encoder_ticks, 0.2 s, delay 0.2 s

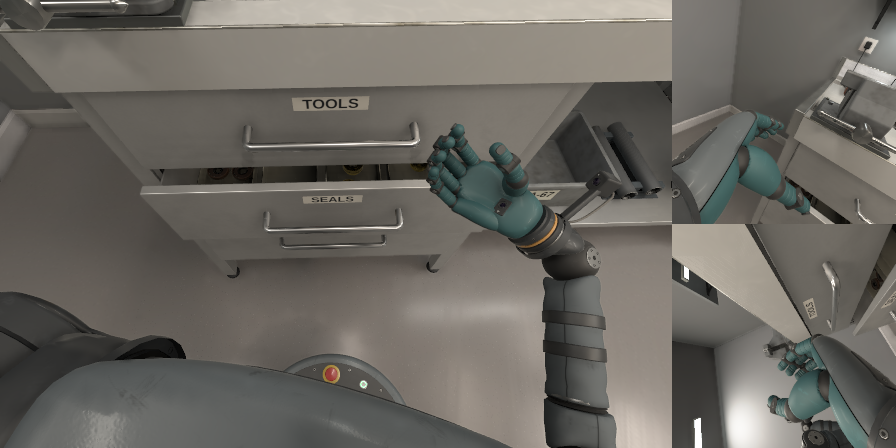R joints 5 17 -4 101 -48 66 -114, 386 -61 421, -18 52 83, 55 76 -36, 37, tips 15 20 125, 21 72 126, 4 72 125, -12 72 122, -28 75 109. L joints -29 33 114 139 90 -97 63, 204 425 484, 79 -28 -55, -40 -91 -12, 96, tips 15 12 123, 21 -106 124, 4 -106 125, -13 -107 122, -28 -104 102. Torso joints 562. Camera 114 19 685, 46 13 -88, 27 -96 0
2100,2245,1998,3200,1499,2804,748,37,15,20,125,21,72,126,4,72,125,-12,72,122,-28,75,109,1714,2427,3349,3633,3076,947,2764,96,15,12,123,21,-106,124,4,-106,125,-13,-107,122,-28,-104,102,562

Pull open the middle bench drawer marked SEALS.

1987,2191,1894,3153,1674,2766,837,33,15,22,124,21,72,125,4,71,125,-12,72,122,-28,74,109,1713,2428,3349,3633,3076,947,2766,96,15,12,123,21,-106,124,4,-106,125,-13,-107,122,-28,-104,102,561
